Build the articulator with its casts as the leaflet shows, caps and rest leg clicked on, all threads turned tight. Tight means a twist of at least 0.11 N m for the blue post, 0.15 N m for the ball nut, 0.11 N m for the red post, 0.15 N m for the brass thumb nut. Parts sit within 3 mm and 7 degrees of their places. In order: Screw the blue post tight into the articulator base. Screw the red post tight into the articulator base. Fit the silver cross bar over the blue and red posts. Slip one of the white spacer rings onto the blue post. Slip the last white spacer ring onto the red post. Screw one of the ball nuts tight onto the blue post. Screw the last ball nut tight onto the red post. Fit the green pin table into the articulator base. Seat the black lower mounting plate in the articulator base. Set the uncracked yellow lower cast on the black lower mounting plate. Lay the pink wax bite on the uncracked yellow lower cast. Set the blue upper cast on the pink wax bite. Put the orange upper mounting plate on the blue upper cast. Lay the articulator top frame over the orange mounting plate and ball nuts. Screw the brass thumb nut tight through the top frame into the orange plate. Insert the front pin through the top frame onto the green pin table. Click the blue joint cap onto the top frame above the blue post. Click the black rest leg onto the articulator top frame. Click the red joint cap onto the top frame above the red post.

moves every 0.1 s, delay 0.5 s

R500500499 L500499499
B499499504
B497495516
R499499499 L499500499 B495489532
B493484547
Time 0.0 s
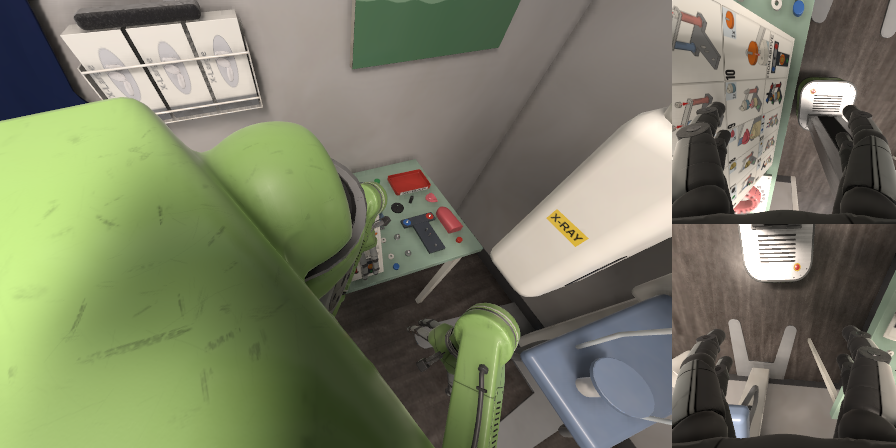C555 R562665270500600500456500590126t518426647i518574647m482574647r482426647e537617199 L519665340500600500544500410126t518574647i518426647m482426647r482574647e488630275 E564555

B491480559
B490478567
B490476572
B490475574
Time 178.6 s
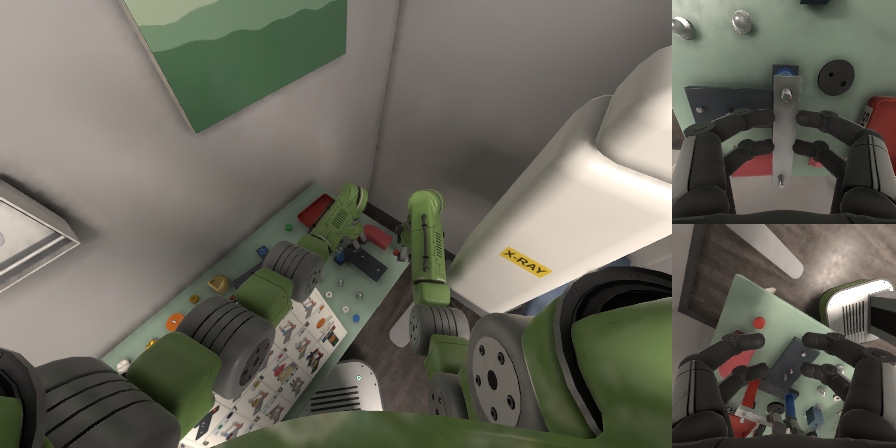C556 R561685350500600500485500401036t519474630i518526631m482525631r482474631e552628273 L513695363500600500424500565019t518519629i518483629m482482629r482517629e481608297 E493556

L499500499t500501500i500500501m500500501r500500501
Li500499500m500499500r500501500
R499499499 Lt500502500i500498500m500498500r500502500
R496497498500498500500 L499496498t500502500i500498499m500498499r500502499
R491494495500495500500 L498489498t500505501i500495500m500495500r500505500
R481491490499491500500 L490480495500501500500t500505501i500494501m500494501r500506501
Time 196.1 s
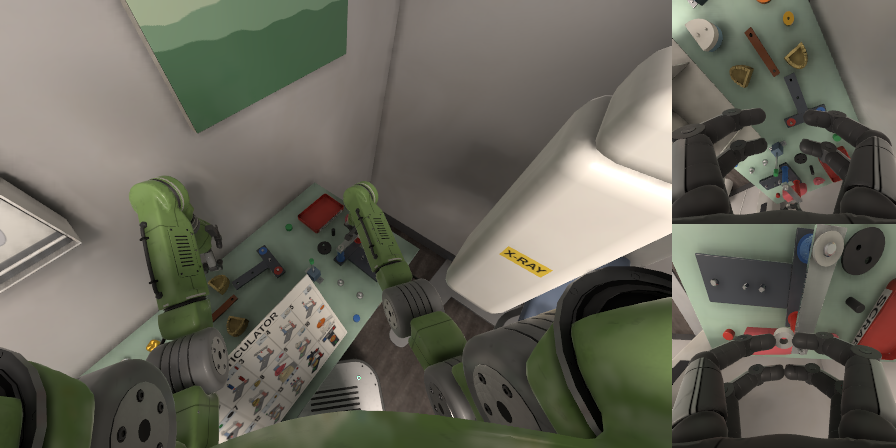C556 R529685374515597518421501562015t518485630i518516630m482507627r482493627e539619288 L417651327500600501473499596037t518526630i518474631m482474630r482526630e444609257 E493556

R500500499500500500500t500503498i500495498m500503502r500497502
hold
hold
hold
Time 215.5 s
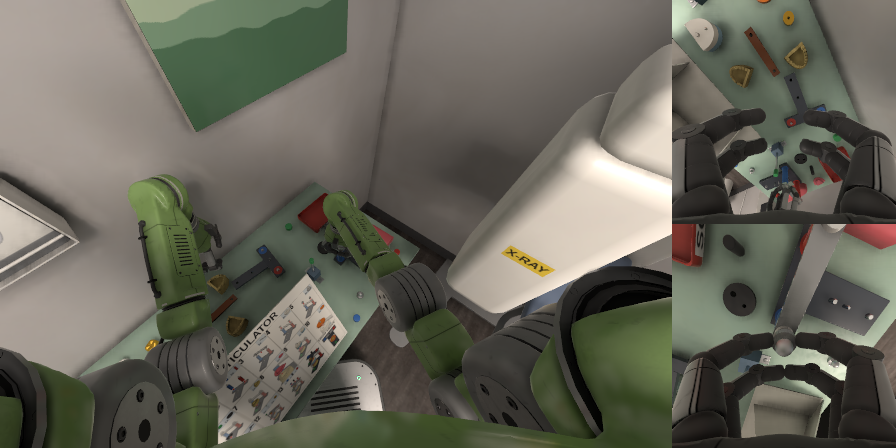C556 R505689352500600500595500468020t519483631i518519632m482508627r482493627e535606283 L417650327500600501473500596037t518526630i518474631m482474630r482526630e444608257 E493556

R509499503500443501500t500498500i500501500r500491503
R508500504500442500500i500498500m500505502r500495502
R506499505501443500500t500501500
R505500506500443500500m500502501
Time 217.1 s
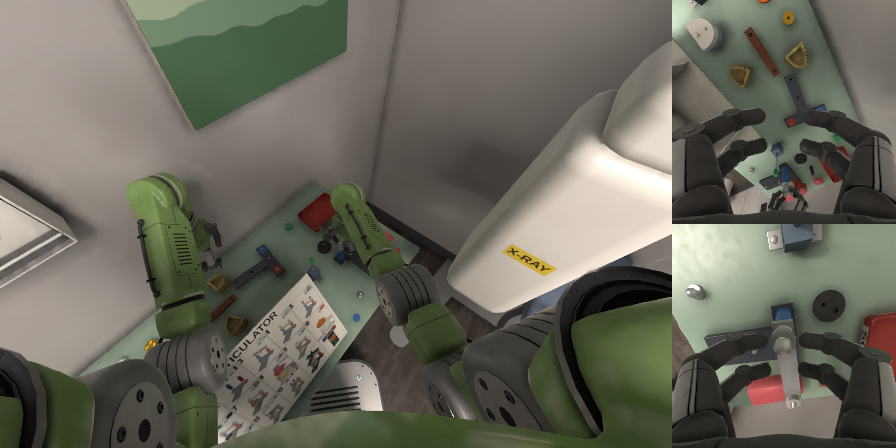C556 R509688359500600500420500560030t519477631i518523630m482523631r482478631e535613288 L417649327500600501473500596037t518526630i518474631m482474630r482526630e444607257 E493556

R493499495500443500500
R494499494500443501500
R496500492500443501500
R497500490500443500500
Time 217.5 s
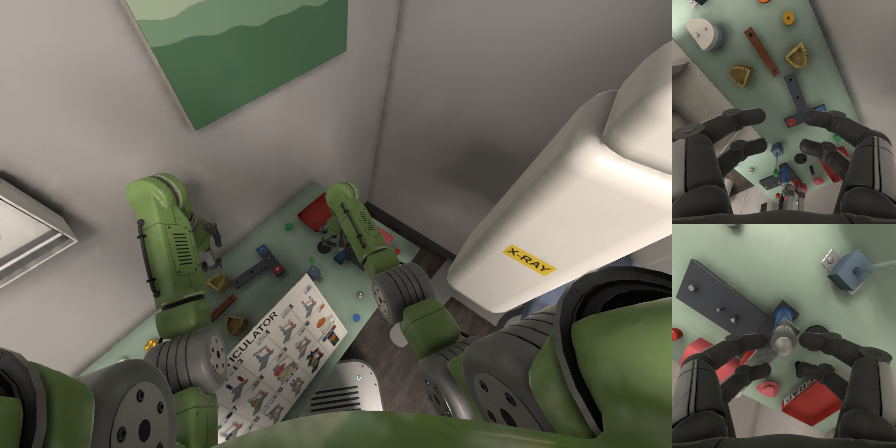C556 R506688360500600500402500481030t519477631i518523630m482523631r482478631e534615288 L417649327500600501473500596037t518526630i518474631m482474630r482526630e444607257 E493556

R499500492500456500500
R500499496500478500500
hold
hold
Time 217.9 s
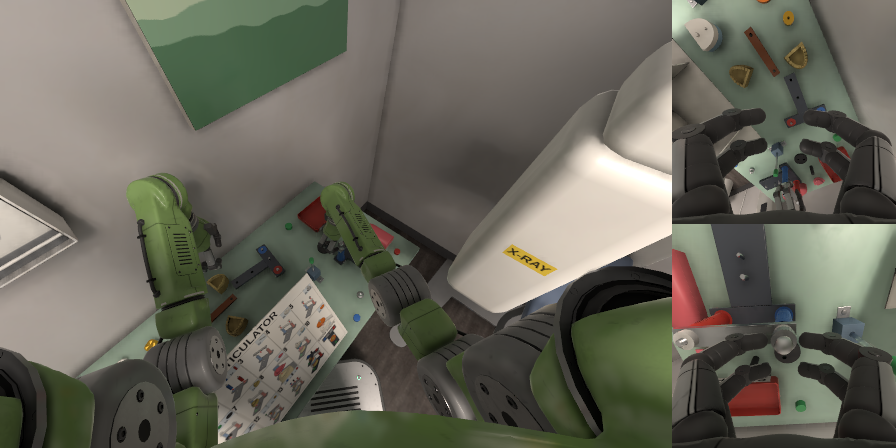C556 R503688358500600500447500415030t519477631i518523630m482523631r482478631e533618287 L417649327500600500473500596037t518526630i518474631m482474630r482526630e444607257 E493556

hold
hold
hold
R501498499
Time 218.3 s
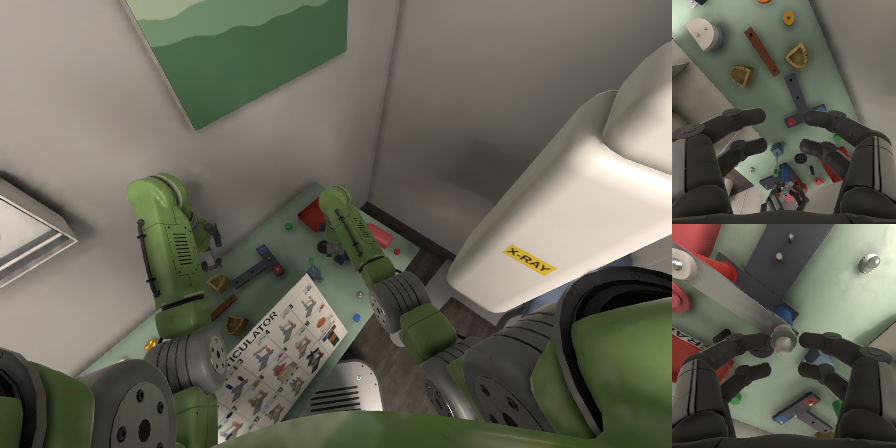C556 R502688356500600500495500400030t519477631i518523630m482523631r482478631e533619286 L417649327500600501473500596037t518526630i518474631m482474630r482526630e444608257 E493556

hold
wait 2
R501499499501501500500t500506500i500495500m500494500r500505500
R501499499501503500500t500511500i500489500m500489500
R501500500500504500500i500493500m500495500r500505500
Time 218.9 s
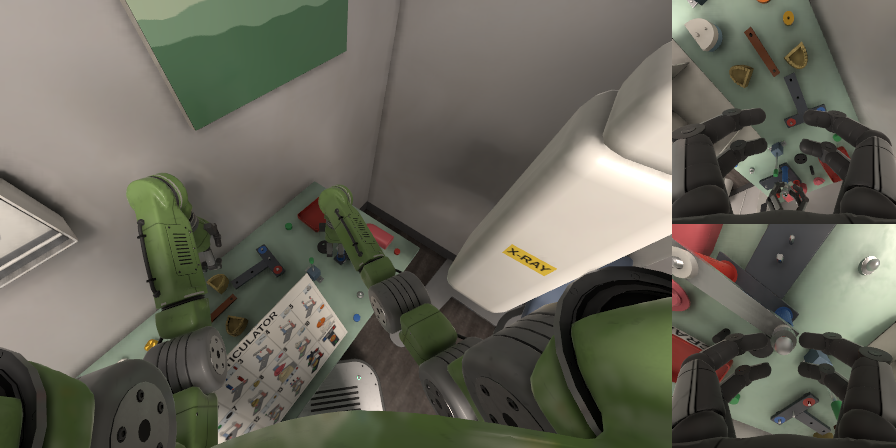C556 R502688356500600500495500400030t519477631i518523630m482523631r482478631e533619285 L417649327500600501473500596037t518526630i518474631m482474630r482526630e444607257 E493556

R501500500500504500500t500497499i500501500m500495500r500505500
R501500499500504500500i500500499m500497500r500505500
R501500499500508500500t500500498i500495498m500498499r500502499
R502499503500525501500t500506497i500490496m500494496r500505496
R503499506500544501500t500509496i500487493m500490494r500509494
R504499507500555500500t500508496i500486493m500490494r500509494
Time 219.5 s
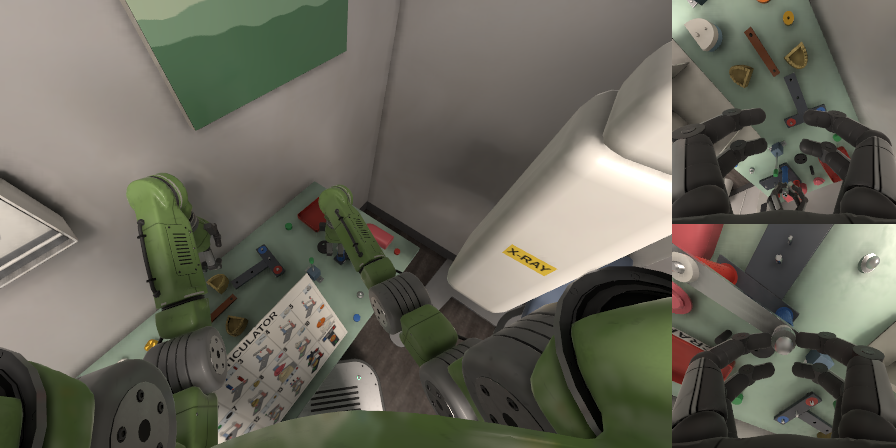C556 R502688356500600500491500400020t519483632i518519632m482515631r482482631e533619285 L417649327500600501473500596037t518526630i518474631m482474630r482526630e444607257 E493556

R506499507500557500500t500508497i500485493m500492497r500508497
R507499506500557500500m500496499r500504499
R508499504500557500500
R509499502500557500500r500504498
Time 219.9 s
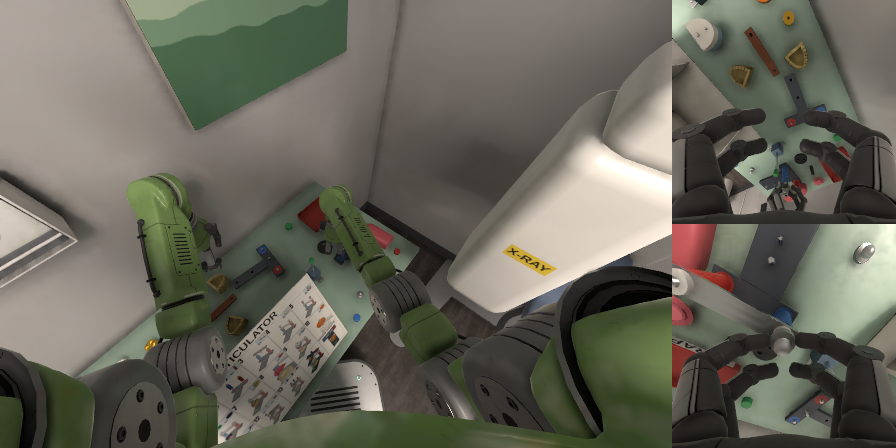C556 R503688357500600500466500406019t519482630i518517631m482511628r482488629e533618287 L417649327500600501473500596037t518526630i518474631m482474630r482526630e444607257 E493556

R510499500500557500500
R510499498500557500500
R509500496500557500500
R509500494500557500500
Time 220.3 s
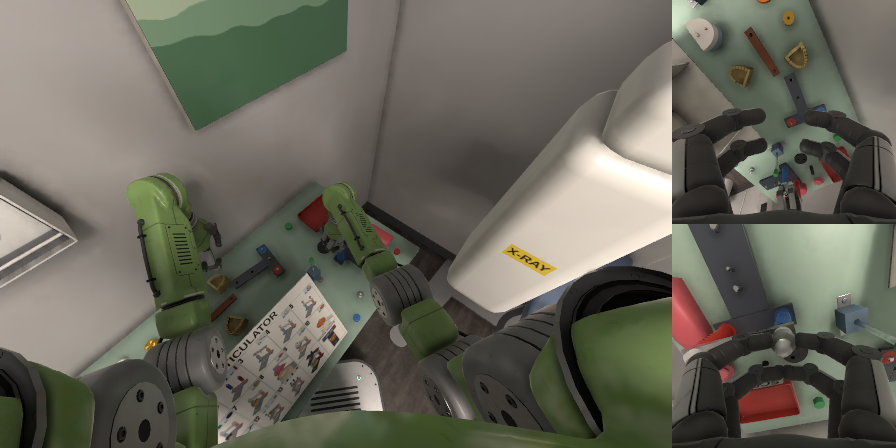C556 R505688360500600500408500461018t519483630i518517630m482505627r482493627e534615289 L418649327500600501473500596037t518526630i518474631m482474630r482526630e444608257 E493556

R508500493500556500500
R506500492500557500500
R505500491499557500500
R503500490500557500500
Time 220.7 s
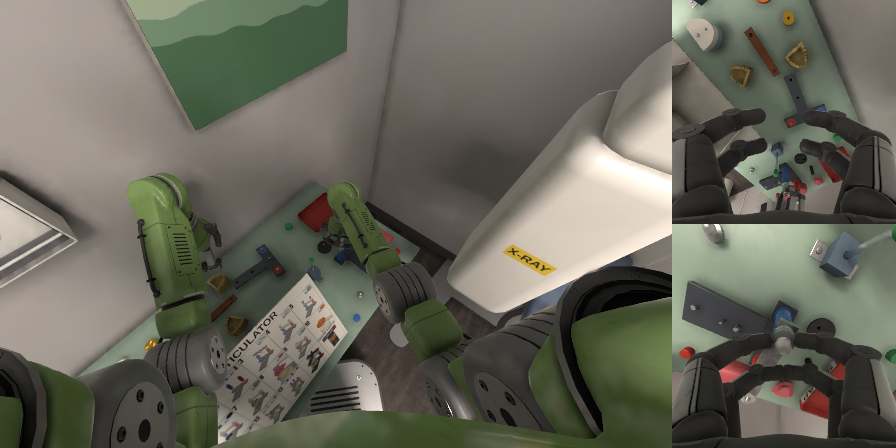C556 R509688360500600500409500541018t519483630i518517631m482505627r482493627e535612287 L418649327500600500473500596037t518526630i518474631m482474630r482526630e444607257 E493556

R501500490500557500500
R499500490500556500500
R498500491500556500500
R496500492500557500500
